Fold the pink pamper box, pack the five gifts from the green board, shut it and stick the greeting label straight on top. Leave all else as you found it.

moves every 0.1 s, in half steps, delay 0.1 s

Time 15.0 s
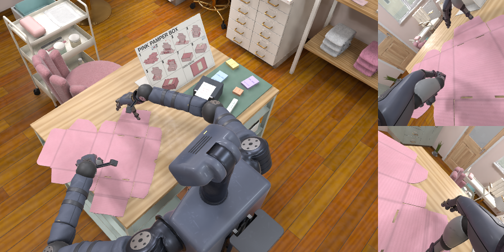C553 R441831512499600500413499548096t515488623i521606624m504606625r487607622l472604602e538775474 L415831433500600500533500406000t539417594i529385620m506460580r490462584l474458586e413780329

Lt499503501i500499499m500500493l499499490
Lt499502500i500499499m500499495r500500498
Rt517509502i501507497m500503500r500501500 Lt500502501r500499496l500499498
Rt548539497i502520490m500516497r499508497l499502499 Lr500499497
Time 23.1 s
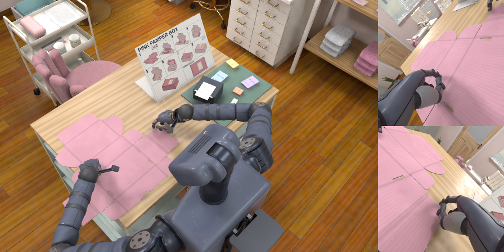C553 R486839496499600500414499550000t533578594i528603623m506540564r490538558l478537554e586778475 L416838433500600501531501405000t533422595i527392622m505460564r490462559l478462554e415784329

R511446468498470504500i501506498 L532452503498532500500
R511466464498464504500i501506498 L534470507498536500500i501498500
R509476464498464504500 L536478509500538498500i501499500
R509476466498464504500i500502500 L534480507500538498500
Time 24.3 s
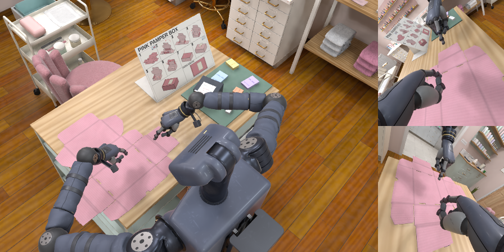C553 R492817473490599494404489475000t533578594i529610622m506540564r490538558l478537554e598764476 L438819437500600500451500413000t533422595i529390622m505460564r490462559l478462554e411773338

R511478466500464504500 L534482505498536498500
R509478466498464504500 L526486505500528498500
R509478464498464504500 L518490503500518500500
R509478464498464504500e490494506 L510494502500510500500
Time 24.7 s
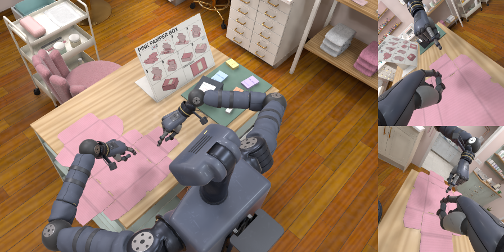C553 R494812465489599491415486449000t533578594i529610622m506540564r490538558l478537554e597764476 L445816438500600500432500426000t533422595i529390622m505460564r490462559l478462554e412772344

R509478466498466504500e488496506
R507482474498472504500
R505488482498480502500
R504494492
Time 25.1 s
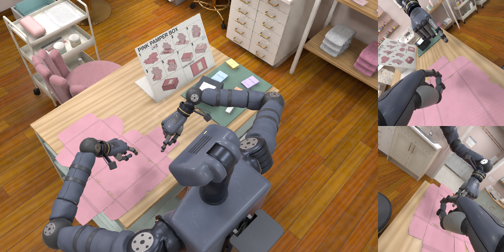C553 R496808458488598487431482430000t533578594i529610622m506540564r490538558l478537554e595764477 L445815438500600500430500429000t533422595i529390622m505460564r490462559l478462554e412772345

R500498498500498500500
hold
R500500500
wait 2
B501500504
B504500511
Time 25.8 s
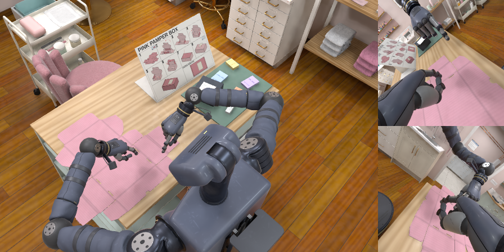C553 R496807458488598487431482429000t533578594i529610622m506540564r490538558l478537554e595764478 L445815438500600500430500428000t533422595i529390622m505460564r490462559l478462554e412772345

B507500516
B505500512
L498502500
hold
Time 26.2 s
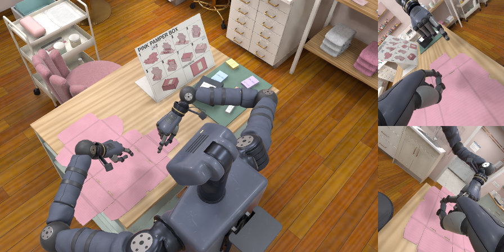C553 R490808458489598487434482427000t533578594i529610622m506540564r490538558l478537554e589764481 L440816436500600500433500426000t533422595i529390622m505460564r490462559l478462554e411772342

hold
hold
hold
hold
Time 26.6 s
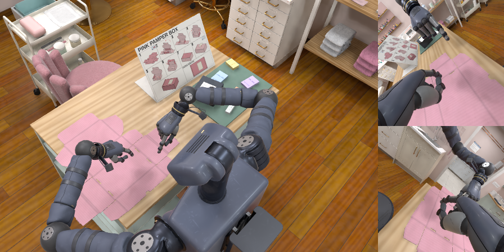C553 R491807457488598487434482427000t533578594i529610622m506540564r490538558l478537554e589764481 L441815436500600500433500426000t533422595i529390622m505460564r490462559l478462554e411772342

Lt500503504i499500500
Lt499519518i495501501m501500502
Lt491554531i491502502m501499505r500500502l501500501
Lt488579524i492504502m501499507r500499505l501499503
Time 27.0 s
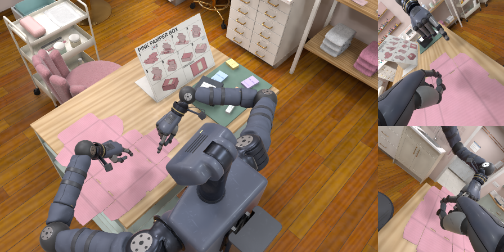C553 R491807457488598487434482427000t533578594i529610622m506540564r490538558l478537554e589764481 L441815436500600500433500426000t532432606i526390622m506460565r490462559l478462554e411772342

Lt486568510i492504501m500497508l501500503
Lt489542498i494502501m500498505
Lt493517496m500498503l500500502
Lr500499501
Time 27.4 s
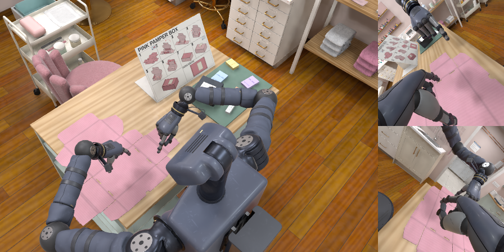C553 R491808457488598487434482427000t533578594i529610622m506540564r490538558l478537554e589764481 L441815436500600500433500426068t517509624i516393623m506457573r490461564l479462558e411772342

Lr500499501
Rt500497504i499500500 Lr500499501l500499501
Rt498480520i495499501m500501502r500500501 Lt500501500r500499501
Rt492451531i490497502m500501505r500500502l500500501 Lr500499501
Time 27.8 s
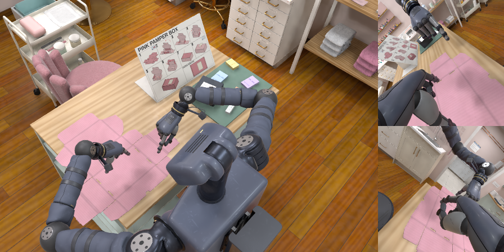C553 R491808457488598487434482427000t533577595i529610622m506540564r490538558l478537554e589764481 L441815436500600500433500426071t515512623i515395624m506456574r490460565l478462559e411772342

Rt486426525i491496502m501501507r500501505l501501503
Rt486435510i492496501m501503508
Rt489455498m500502505r500501504l501501504
Rm500502503r500501503
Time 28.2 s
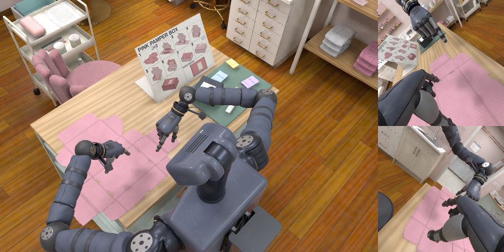C553 R491807457488598487434482427050t521509627i518606624m506541571r490539563l479538557e589764481 L441815436500600500433500426072t515512623i515395624m506456574r490460566l478461560e411772342

Ri499500500r500501503l500500501
Rt499497499r500501501l500501501
hold
hold
hold
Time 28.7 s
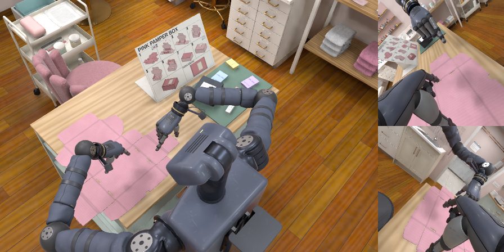C553 R491808457488598487434482427072t515488623i515606624m506543574r490540566l479539560e589764481 L441815436500600500433500426072t515512623i515395624m506456574r490460566l478461560e411772342

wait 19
R502512500t500510502i500488502 L502510500t500489501i500506501
R502522498t500516501i500482498 L502522502t500484501i500512501
R502526498t500514499i500484496 L502528502t500484498i500512501
R502528498t500510495i500487487 L502526502t500488492i500508499
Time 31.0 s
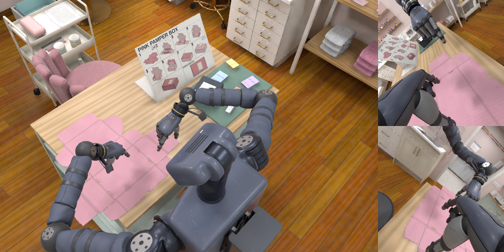C553 R491810457488598487434482427057t515497625i515594625m506543574r490540566l479539560e589765481 L441818436500600500433500426058t515503624i515403626m506456574r490460566l478461560e412773342

R504528498t500509489i501489485 L504526502t501487483i500509489
R504526498t501511484i501491488 L504526502i500510484
R502526498t500510487i500497495 L504526502t500496492i501510484
R502526498t500505493i500499499 L502526502t500496497i501502493
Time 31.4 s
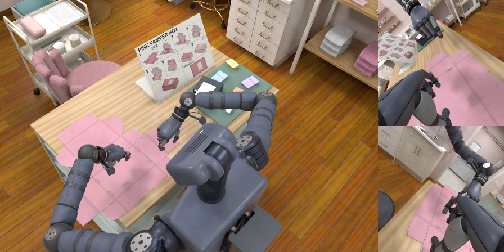C553 R492817457488598487434482427031t516514611i516576608m506543574r490540566l479539560e589767480 L442824436500600500433500426032t516485608i515420613m506456574r490460566l478461560e413777343

R502526498t500503498 L502526502i501504497
R502526500i500499500 L502526502i500501500
R504526498 L502526500t500492498i501509496m500500498r500500498l501500498
R504526498 L502526500t500499500i500502499m500500501r500500501l501500500
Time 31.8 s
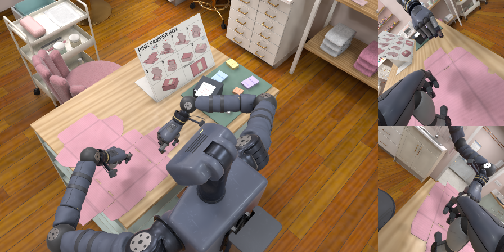C553 R492823457488598487434482427026t516518607i516575608m506543574r490540566l479539560e590769479 L442830437500600500433500426027t516482607i516424608m506456574r490460566l478461559e415779343

R502526498 L504526502t500501500m500500501r500500501
R502528498 L504526502i499497501m500500501l500500501
R502528498 L502526502
R502526498 L502526502
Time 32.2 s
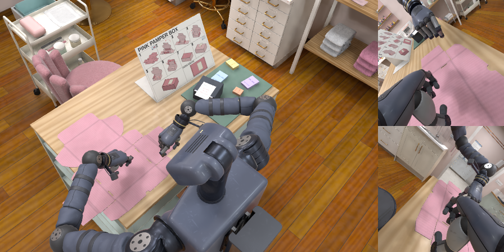C553 R493828456488598487434482427026t516518607i516575608m506543574r490540566l479539560e589771478 L443836437500600500433500426025t516481606i516426607m506456574r490460566l479461559e416782343

R504526498 L502526500
R504526500 L500526500
R502526500502500500500 L500526500
R502524498 L500526500
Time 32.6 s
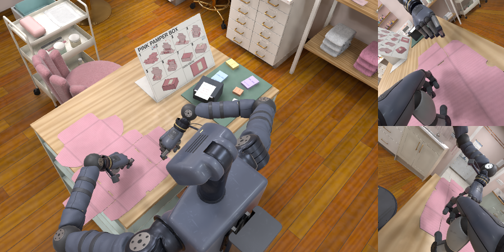C553 R494834456488598487434482427026t516518607i516575608m506543574r490540566l479539560e589773477 L443841437500600500433500426026t516481606i516425607m506456574r490460566l479461560e418784344

R502520498 L500520500
R502514500 L500512500
L500506500
R500500498
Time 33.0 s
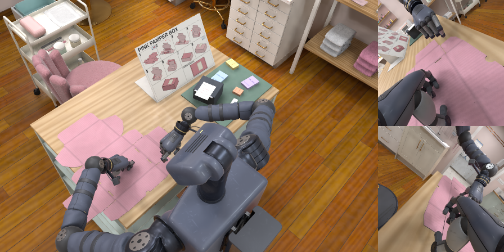C553 R494839456488599488434483427026t516518607i516575608m506543574r490540566l479539560e589775477 L443846438500600500433500426026t516481606i516425607m506456574r490460566l479461560e419786344

hold
Li500499501
L500502498
R500500500 L500506498
L500512500
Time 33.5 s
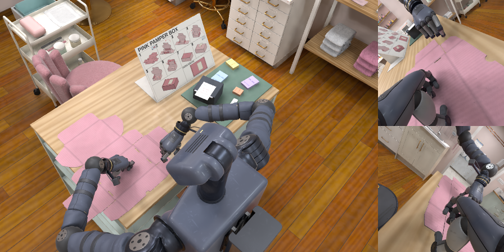C553 R494839456488599488434483427026t516518607i516575608m506543574r490540566l479539560e589775477 L443846438500600500433500426026t516481606i516425607m506456574r490460566l479461560e419786344

L500518500
L500522498
L500524498
hold
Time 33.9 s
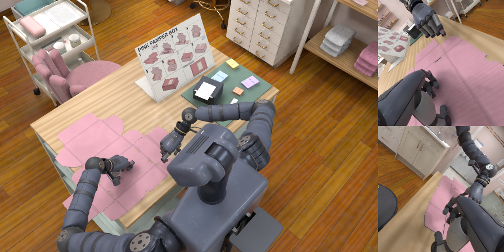C553 R494838455488599488434483427026t516518607i516575608m506543574r490540566l479539560e589775477 L443846438500600501433500426026t516481606i517425607m506456574r490460566l479461560e419787344

Li499499502
hold
R498504502
R498514502e496500502 L500528498i499498503
R496528504e494504500 L500530498t499501501
R496532504 L500534498
R496532502
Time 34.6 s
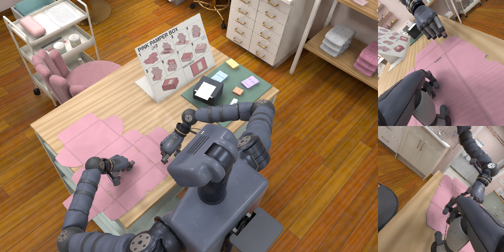C553 R494842455488599488434483427026t516518607i516575608m506543574r490540566l479539560e588776477 L443846438500600501433501426026t516481606i516425607m506456574r490460566l479461560e419787344

R492522496 L500536498
R484508493 Li499497503
R484502491
R486502493
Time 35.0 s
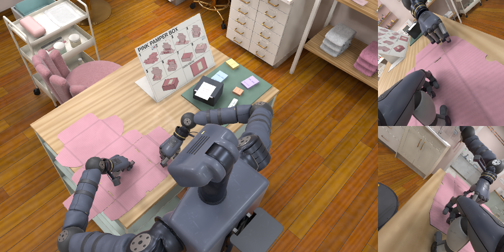C553 R492845453488599488434483427026t516518607i516575608m506543574r490540566l479539560e586778476 L443846438500600501433501426026t516481606i516426607m506456574r490460566l479461560e419787344

R490502496
R492500498t500501499 Li499496503
R492494498502500496500t500502499
R490486498508500492500t500503499 Li499496504
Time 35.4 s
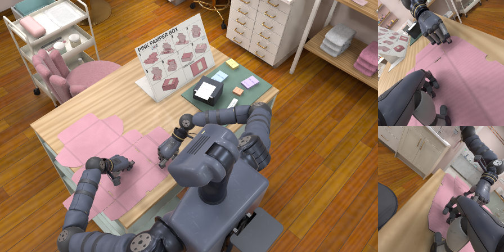C553 R492845452489599488434484427028t516517607i516575608m506543574r490540566l479539560e585778477 L443846438500600501433500426026t516482606i516426607m506456574r490460566l479461560e419787344

R488480496512500488500
R488476492513500485500t499504498 Li498495504
R484476489515500485500
R481478487515500483500 Lt499500501
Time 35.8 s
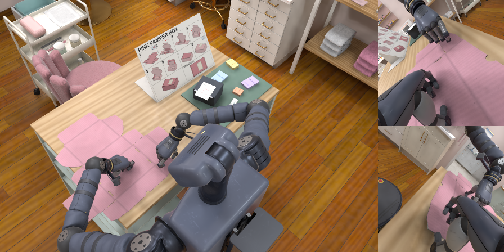C553 R491841452496600497433495426028t517517607i516575608m506543574r490540566l479539560e582776478 L443846438500600501433500426026t516482606i516426607m506456574r490460566l479461560e419787344

R481482485513498485500t499504498 Li498494504
R481486487512498488500t499505498
R484492489508500492500
R488498494t499505498 Li498493504
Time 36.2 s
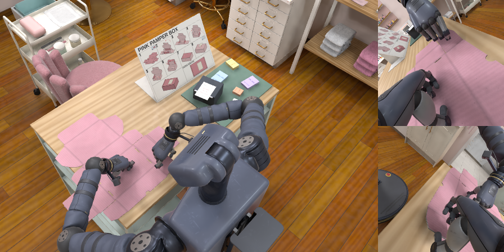C553 R489836450507599509433511426027t517517607i516575608m506543574r490540566l479539560e576774481 L443846438500600501433501426026t516482606i516426607m506456574r490460566l479461560e419787344

R502498508492500504500
R515502523482498513500t499504498
R523520535477500519500t500501500 Lt499501502
R527540537475500521500t500497501
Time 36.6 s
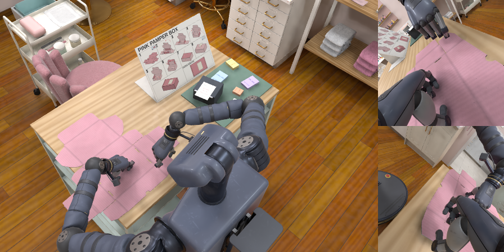C553 R490835451504600505433506426023t516522605i516575608m506543574r490540566l479539560e579773480 L443846438500600501433501426025t516481606i516425607m506456574r490460566l479461560e419787344

R517548527477500521500t500497502 Li498493505
R503546514477500521500
R490532500483500515500
R482514489490500508500e494510498 Li498492505
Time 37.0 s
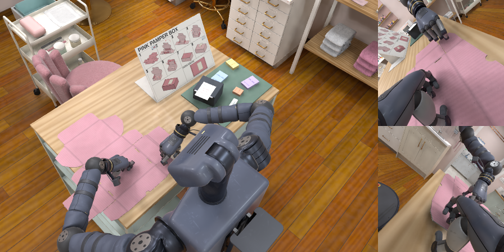C553 R494844455486598485434479428025t516519607i516575608m506543574r490540566l479539560e587778476 L443846438500600501433501426026t516481606i516426607m506456574r490460566l479461560e419787344

R477502481e486504503
R475498481
R480492487 Li498491505
R486484491
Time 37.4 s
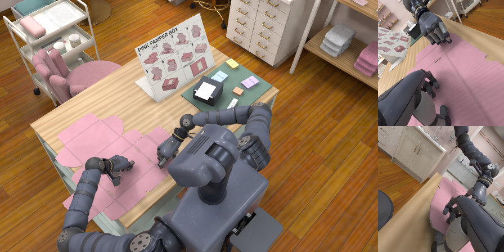C553 R489844450484597482435476428025t516519607i516575608m506543574r490540566l479539560e584779476 L443846438500600501433501426026t516481606i516426607m506456574r490460566l479461560e419787344

R486476493500500498500
R484470493502500498500
R480470487504500498500t501499500
R477474483504500496500 Li498490505
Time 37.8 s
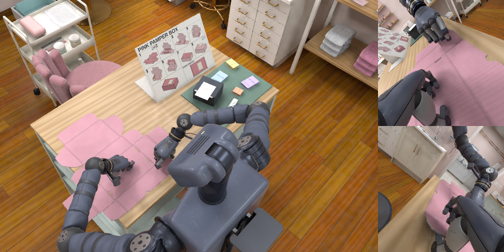C553 R487839447484597483435477428025t516519607i516575608m506543574r490540566l479539560e583778477 L443846438500600501433501426026t516481606i516425607m506456574r490460566l479461560e419787344

R473478479502500496500
R471486477502500496500t500500499
R469494475502500496500t500501499
R469500473502500496500
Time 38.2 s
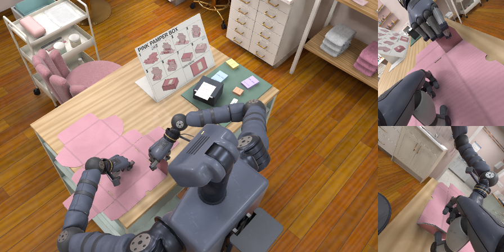C553 R481833441487598486434481427027t517518607i516575608m506543574r490540566l479539560e577778479 L443846438500600501433501426026t516481606i516425607m506456574r490460566l479461560e419787344

R471506475t500501499 Li498489505
R471514477
R473520479 Lt500502503
R475524481e474512497
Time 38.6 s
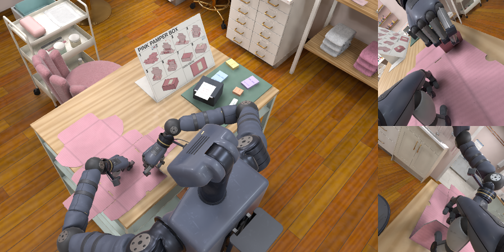C553 R476834435489599487434483427026t517518606i516575608m506543574r490540566l479539560e571780478 L443846438500600501433501426026t516481606i516425607m506456574r490460566l479461560e419787344

R479526485
R482526489 Li498488505
R484528491 Lt499502503
R488528494
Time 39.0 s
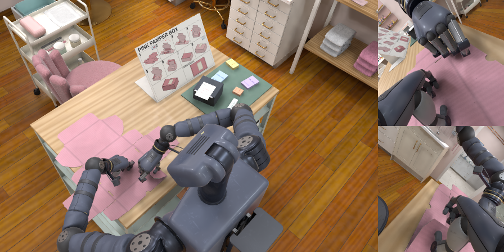C553 R472839431489599487434483427026t517519606i516575608m506543574r490540566l479539560e566783477 L443846438500600501433501426026t516481606i516425607m506456574r490460566l479461560e419787344

R492524498
R494508502 Li497488505
R496464504
R498422506t500500501 Li497487505
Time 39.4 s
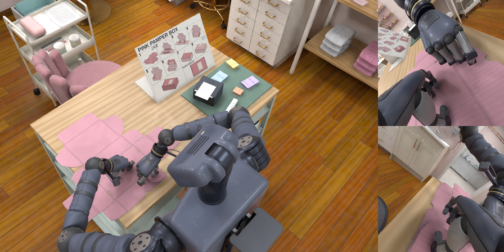C553 R471843429489599487434483427025t517519606i516575608m506543574r490540566l479539560e564785476 L443846438500600501433501426026t516481606i516425607m506456574r490460566l479461560e419787344

R505408516
R513416532
R528446557
R543476578e558462510
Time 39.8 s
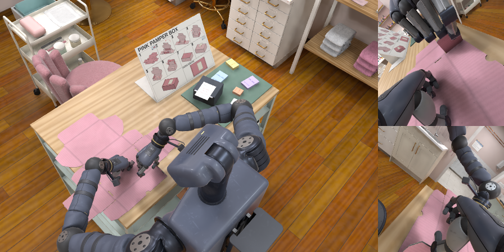C553 R472824432488599488434483427026t517519607i516575608m506543574r490540566l479539560e567778480 L443846438500600501433501426026t516481606i516425607m506456574r490460566l479461560e419787344

R549494590 Li497487505
R547502594
R535506595500502500500 Li497486505
R516510597500504500500
